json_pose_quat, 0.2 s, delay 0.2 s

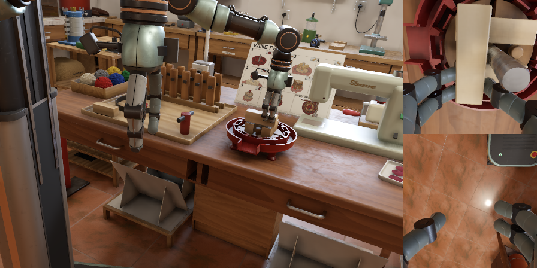R 246 -271 278, 0 -9 -100, -5 99 -9, 54, tips 0 -36 145, 12 35 146, -12 35 146. L 529 271 128, -2 0 -100, 39 92 -1, 24, tips 0 21 145, 12 -20 146, -12 -20 146. Base. Camera 345 -691 470, -3 91 -41, 99 6 8
{"right": {"position": [0.246, -0.271, 0.278], "rotation": [0.001, 0.025, -0.999, 0.046], "gripper": 0.054, "thumb": [0.000, -0.036, 0.145], "index": [0.012, 0.035, 0.146], "middle": [-0.012, 0.035, 0.146]}, "left": {"position": [0.529, 0.271, 0.128], "rotation": [0.009, -0.198, -0.980, 0.001], "gripper": 0.024, "thumb": [0.000, 0.021, 0.145], "index": [0.012, -0.020, 0.146], "middle": [-0.012, -0.020, 0.146]}, "base": [0.000, 0.000, 0.000]}

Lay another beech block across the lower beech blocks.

{"right": {"rotation": [0.001, 0.025, -0.999, 0.047], "gripper": 0.055, "thumb": [0.000, -0.037, 0.145]}, "left": {"position": [0.528, 0.271, 0.124], "gripper": 0.009, "thumb": [0.000, 0.000, 0.136], "index": [0.012, -0.004, 0.141], "middle": [-0.012, -0.004, 0.141]}}
